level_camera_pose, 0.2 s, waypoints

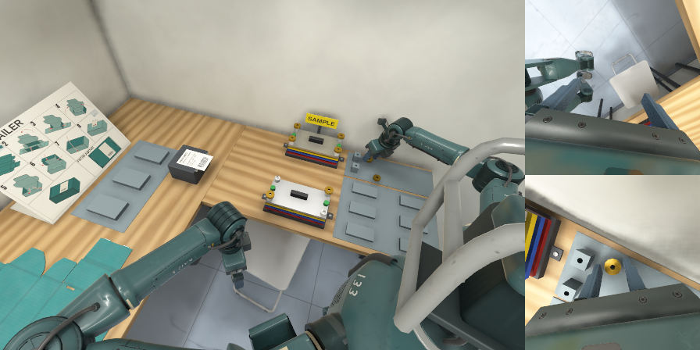R 463 777 737, -9 96 26, 94 0 33, 38. L -60 657 250, 0 100 0, -30 0 95, 110. Base. Camera 1654, 2 77 63, 100 -2 0
R616694434491596526594500533038 L485664312500600500470500595110 B500500500

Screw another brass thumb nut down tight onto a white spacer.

R616696434491596525594500533038
